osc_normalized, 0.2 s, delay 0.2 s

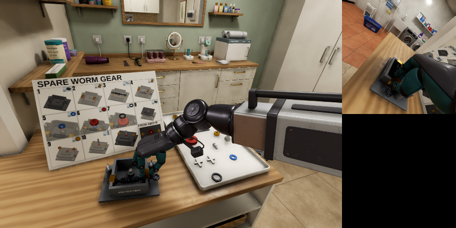R 308 554 901, -4 17 -98, -19 97 18, 11, tips 14 33 122, 23 59 122, 6 59 122, -8 28 64, -17 31 56. Base. Camera -37 476 1297, 87 3 -50, 6 -100 4

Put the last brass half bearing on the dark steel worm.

[-0.004, -0.003, -0.008, -0.061, -0.011, -0.044, 1.00, 0.000, 0.000, 0.000, 0.006, 0.007, 0.001, 0.000, 0.000, 0.000, 0.000, 0.000, 0.000, 0.000, 0.000, 0.000, 0.000, 0.000, 0.000]
